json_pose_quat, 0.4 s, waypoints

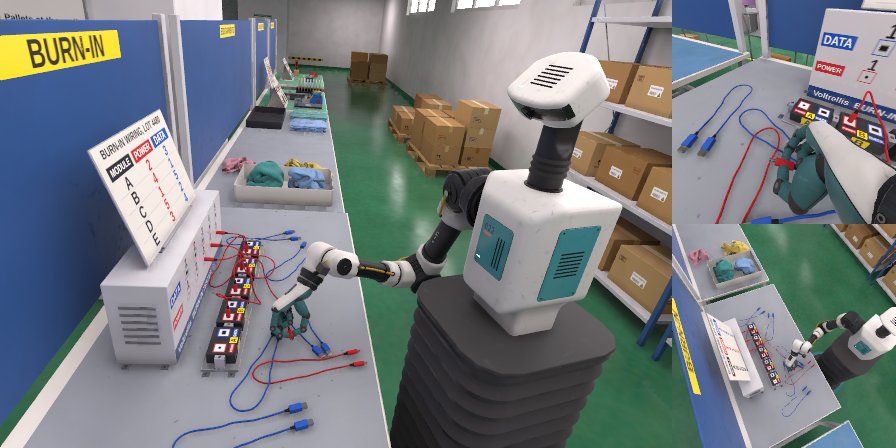R 424 -209 902, -1 53 -85, 99 -9 -6, 0, tips 17 35 106, 19 56 108, 7 45 62, -10 43 56, -22 42 51. Base. Camera 607 555 1619, -31 -84 -44, -95 31 8
{"arm": {"position": [0.424, -0.209, 0.902], "rotation": [0.206, -0.716, -0.642, -0.180], "gripper": 0.000, "thumb": [0.017, 0.035, 0.106], "index": [0.019, 0.056, 0.108], "middle": [0.007, 0.045, 0.062], "ring": [-0.010, 0.043, 0.056], "little": [-0.022, 0.042, 0.051]}, "base": [0.000, 0.000, 0.000]}

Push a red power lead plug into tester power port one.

{"arm": {"position": [0.457, -0.253, 0.922], "rotation": [0.185, -0.859, -0.437, -0.192], "thumb": [0.020, 0.049, 0.099], "index": [0.022, 0.043, 0.100], "middle": [0.007, 0.045, 0.063], "ring": [-0.011, 0.043, 0.055]}}
